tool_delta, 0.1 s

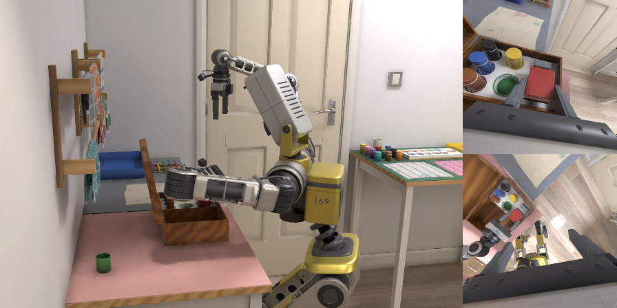R -35 339 1902, 0 100 0, 27 0 96, 110. L -86 626 1769, -17 62 77, 97 0 22, 52. Base. Camera 716, 0 25 97, 100 -2 0

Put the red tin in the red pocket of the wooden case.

R500500500 L499499502500500500495 B500500500
